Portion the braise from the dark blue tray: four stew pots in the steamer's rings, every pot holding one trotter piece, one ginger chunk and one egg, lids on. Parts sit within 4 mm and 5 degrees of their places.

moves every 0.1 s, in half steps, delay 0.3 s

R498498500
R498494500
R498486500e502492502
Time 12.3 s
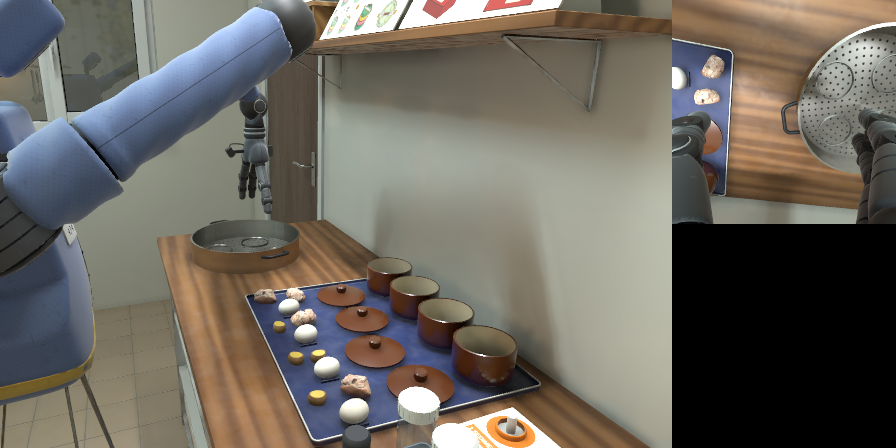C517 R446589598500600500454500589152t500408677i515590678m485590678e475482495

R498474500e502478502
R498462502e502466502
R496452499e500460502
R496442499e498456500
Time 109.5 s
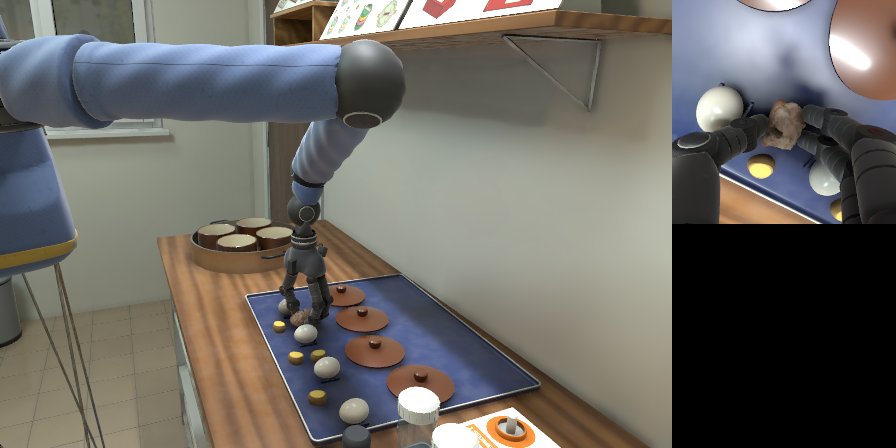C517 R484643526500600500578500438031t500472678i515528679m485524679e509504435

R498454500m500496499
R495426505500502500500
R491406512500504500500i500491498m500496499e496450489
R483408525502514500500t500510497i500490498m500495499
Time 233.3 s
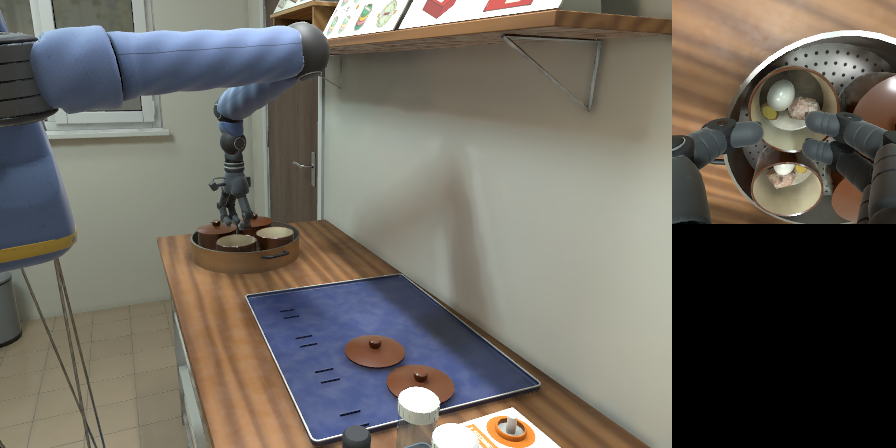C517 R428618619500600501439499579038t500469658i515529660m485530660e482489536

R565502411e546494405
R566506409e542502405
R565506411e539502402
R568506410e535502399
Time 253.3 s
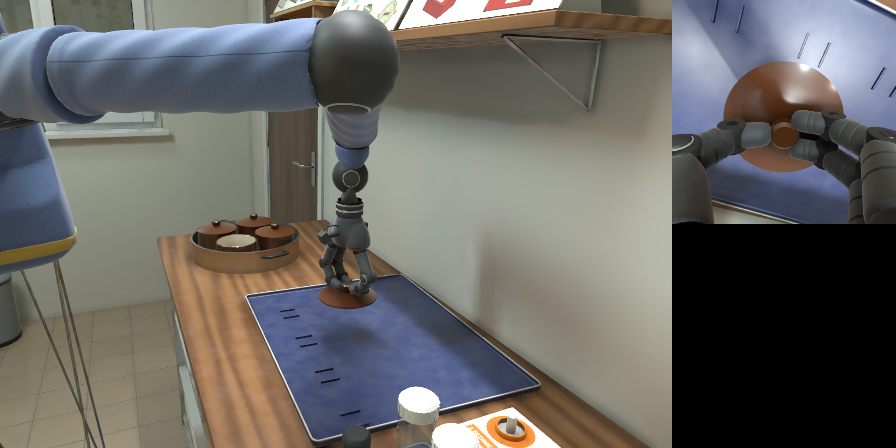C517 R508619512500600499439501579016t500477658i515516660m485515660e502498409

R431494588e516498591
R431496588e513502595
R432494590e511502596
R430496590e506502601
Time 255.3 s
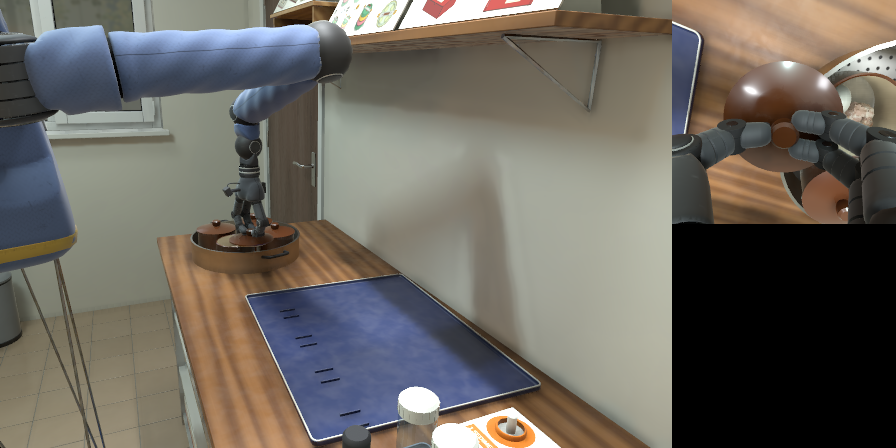C517 R438618606500600499439500579016t500477658i515516660m485515660e492491520

R461516549e468520546
R478512526
hold
hold
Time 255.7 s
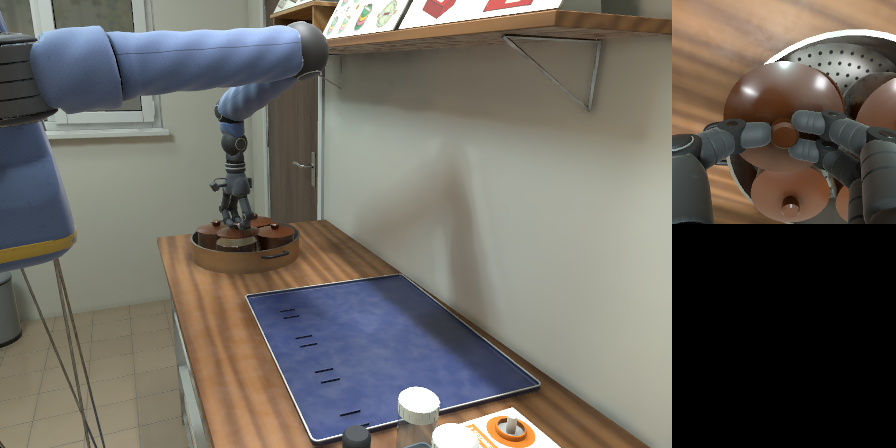C517 R426619622500600499439501579016t500478658i515516660m485515660e480490538

hold
hold
hold
R496498501
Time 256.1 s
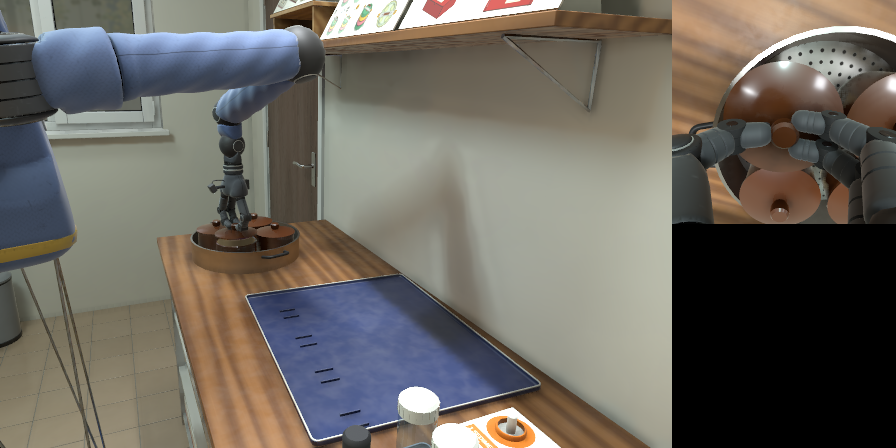C517 R425620624500600500439500579016t500477658i515516660m485515660e478492541

R494498501
hold
hold
R498498500
hold
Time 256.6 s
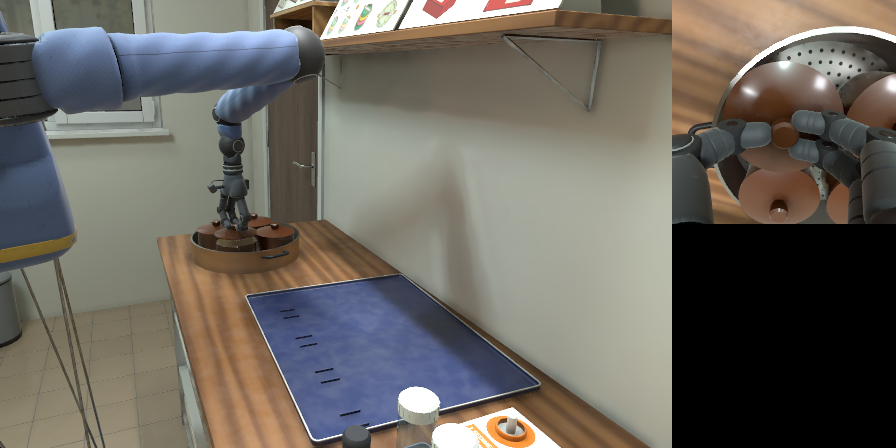C517 R424620624500600500439500579016t500478658i515516660m485515660e478492541

R498506500
R500520502
R500528502
R498524502
R498514502
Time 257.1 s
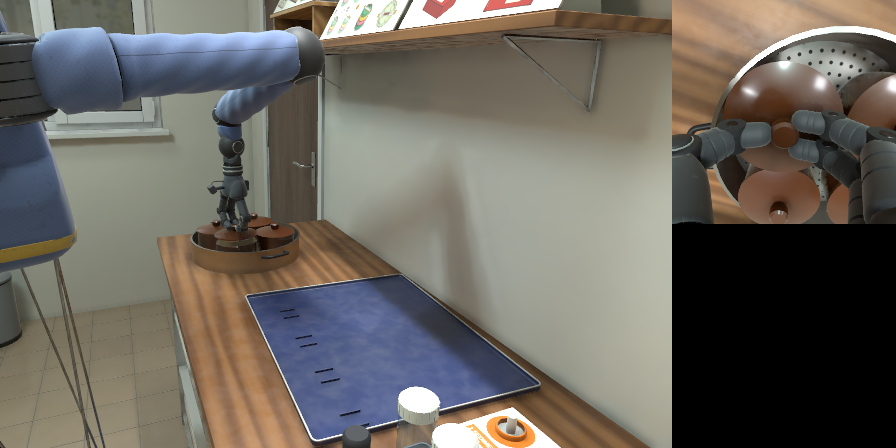C517 R424622624500600500439500579016t500478658i515516660m485515660e478492541

hold
hold
Rt500507497i500492497m500495498
Rt500502499i500497499m500498499
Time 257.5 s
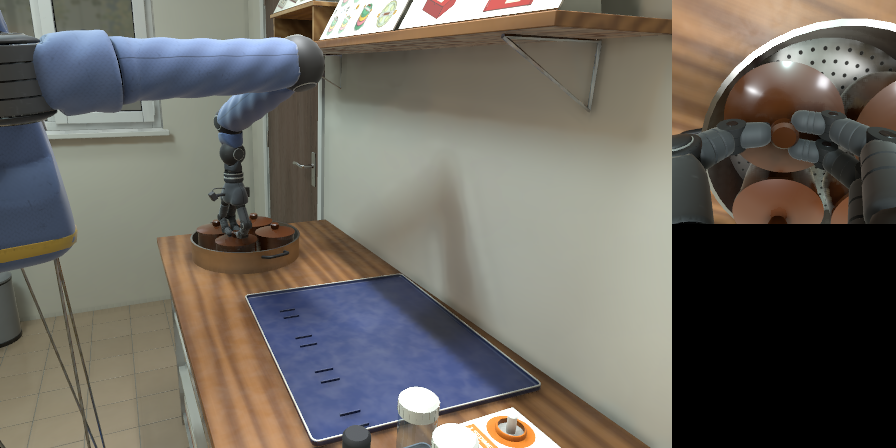C517 R425626624500600500439500579016t500477658i515516660m485515659e478496542

Rt500499500i500501500m500501500
Rt500498500i500502500m500502500
Rt500497500i500503500m500503500
Rt500496500i500504500m500504500
Rt500490501i500513500m500514500
Rt500494501i500515500m500514500
Ri500514500m500510500
Rt500495503i500506500m500503500
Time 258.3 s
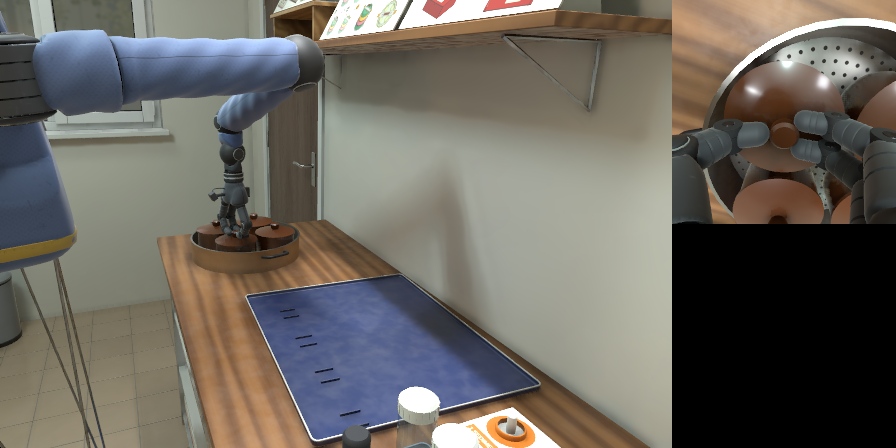C517 R425626624500600500439500579022t500474658i515519660m485518659e478496542

Rt500499502i500496500m500496500
R496500499t500503500i500490498m500493498
Rt500508498i500488497m500491497
Rt500501499i500501501m500502501
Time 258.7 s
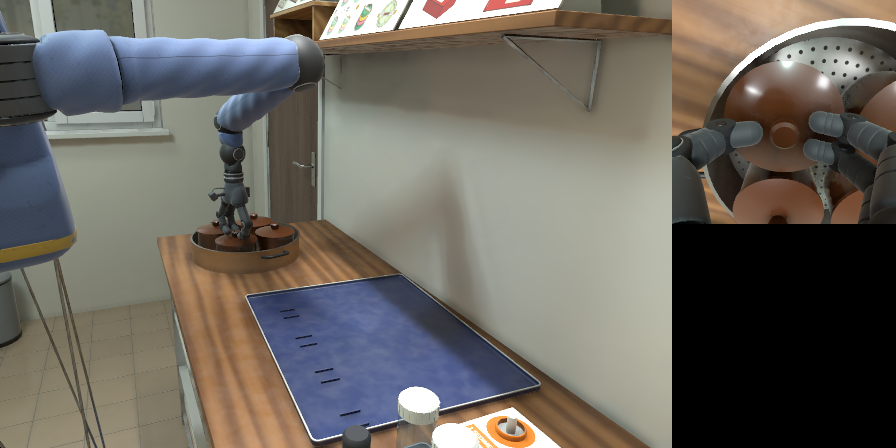C517 R425626624500600500439500579042t500468659i515533659m485531660e478496542

Rt500499500m500505502
hold
Rt500497501m500504501
Ri500503501
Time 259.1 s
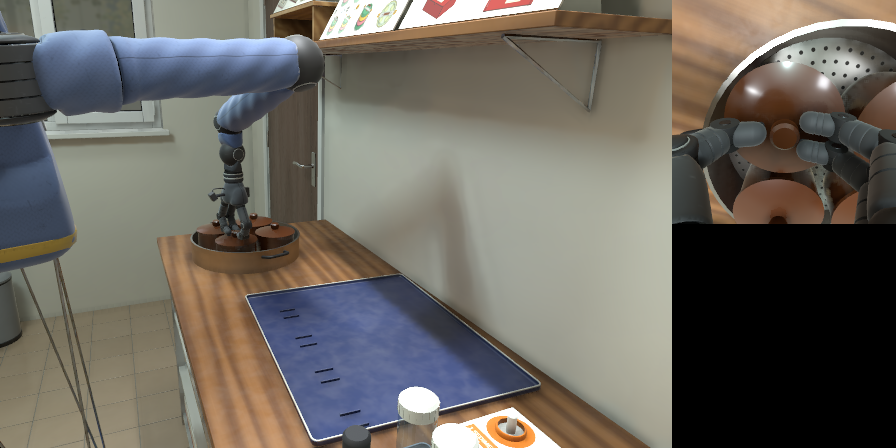C517 R425627624500600500439500579029t500472658i515524658m485524658e478496542

hold
R498494502t500496501i500506501m500505501
R498468502t500490507i500516512m500516512
R493438503t500485516i500522519m500521519
R482414510t500475516i500518514m500518514
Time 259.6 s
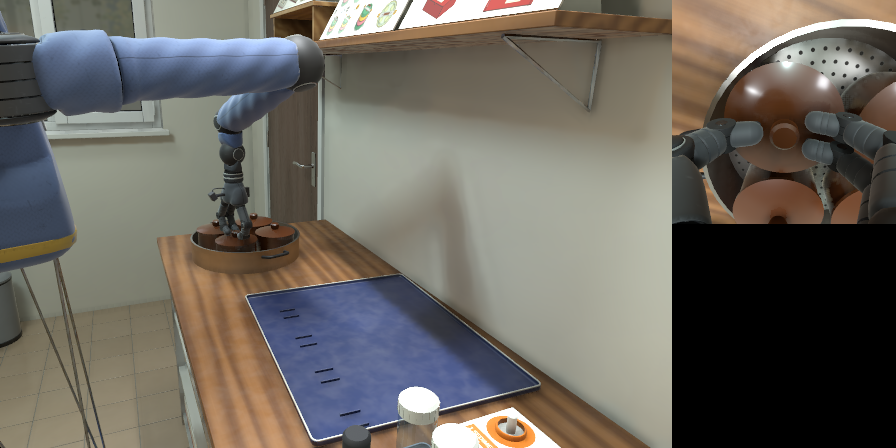C517 R425626624500600500439500579039t500468659i515529660m485530660e478496542

R468406518i500517507m500517507e475430513
R451410531e456412528
R437420540i500507501e445428540
R431424545t500498499e446450542
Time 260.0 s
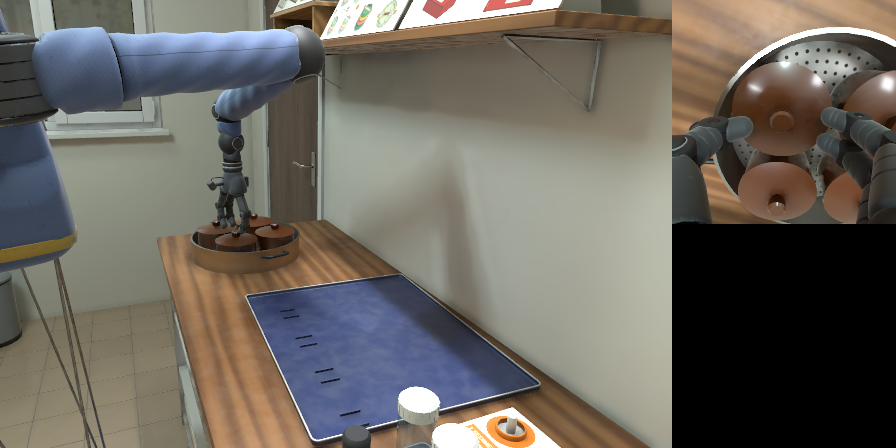C517 R423616625500600500439500579076t500452673i515551676m485550676e478490541

R432432543e451466539
R441440537e452462533
R453452529e450446526
R472472517e464456515
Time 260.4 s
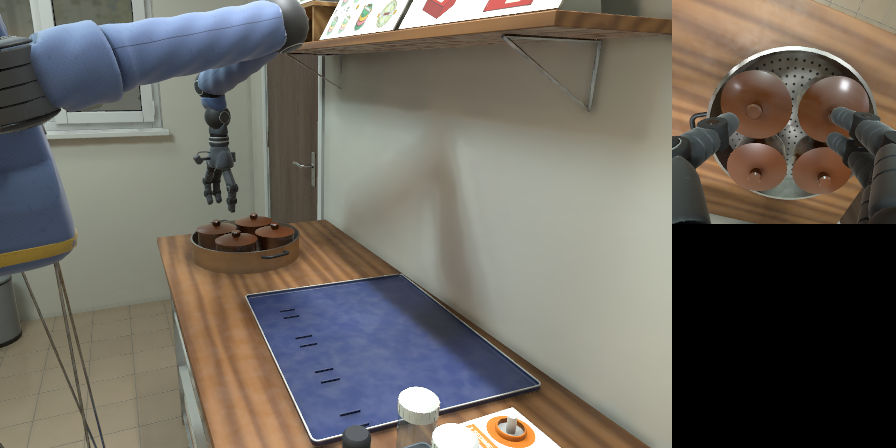C517 R412598633500600500439500579098t500439677i515560678m485560678e468475548

hold
R498498500
hold
R498498500
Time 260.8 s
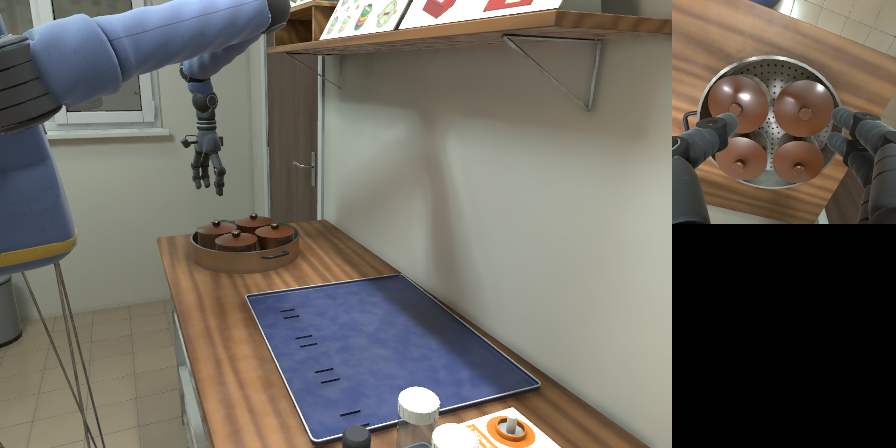C517 R403589639500600500439500579099t500438676i515560678m485560678e458465554

hold
hold
hold
hold
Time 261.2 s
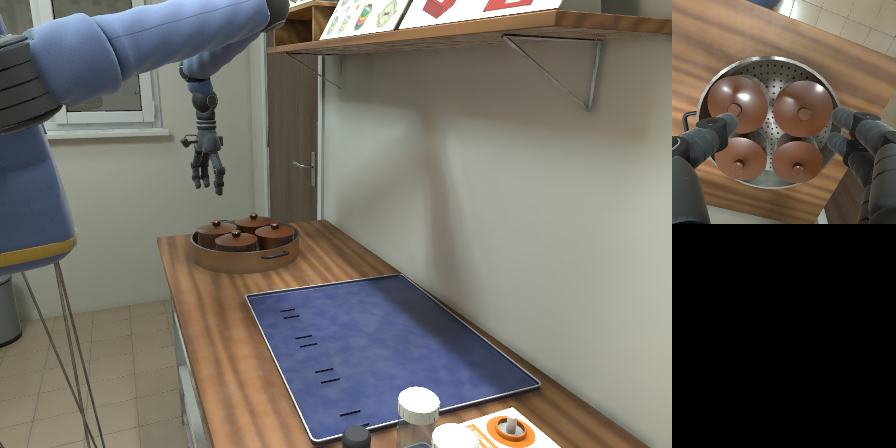C517 R403589639500600500439500579099t500438676i515560678m485560678e458464554

hold
hold
hold
hold
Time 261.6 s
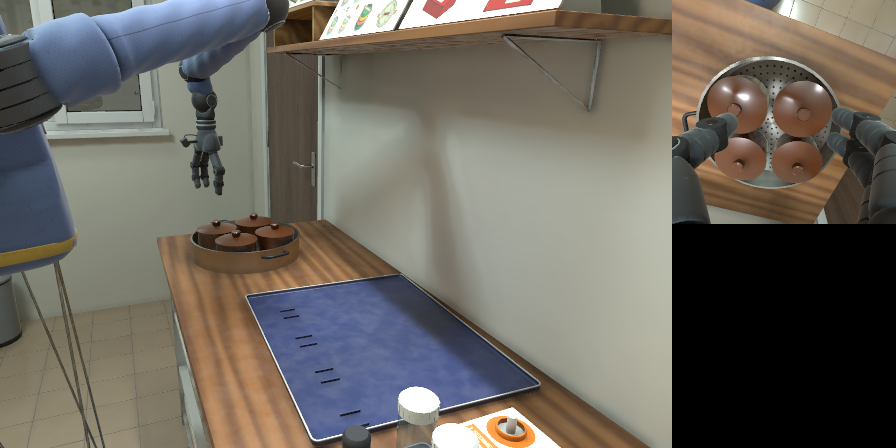C517 R402589639500600500439500579099t500438676i515560678m485560678e458464554

hold
hold
hold
hold
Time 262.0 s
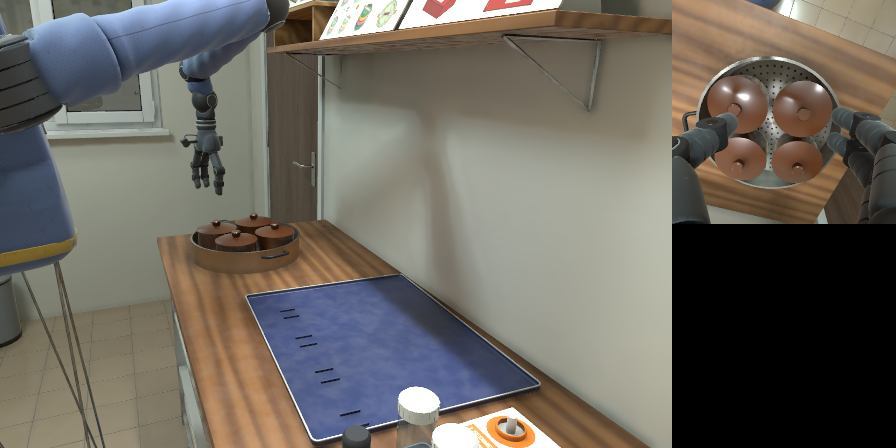C517 R402589639500600500439500579099t500438676i515560678m485560678e458464554

hold
hold
hold
hold
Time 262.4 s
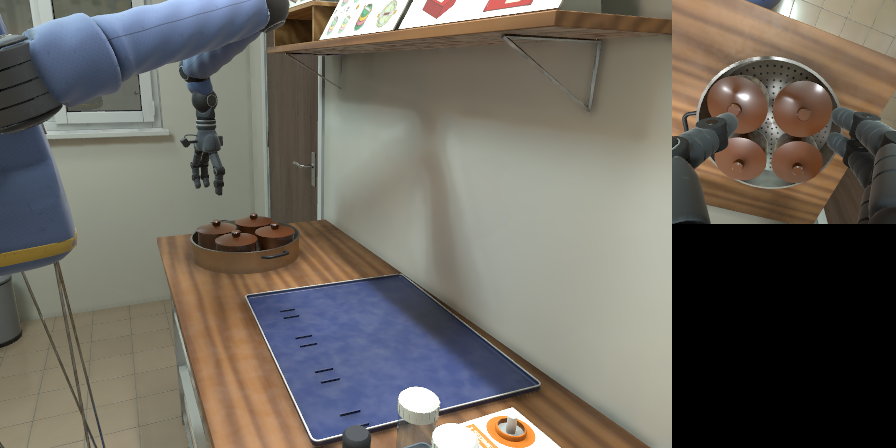C517 R402589639500600500439500579099t500438676i515560678m485560678e458464554

done
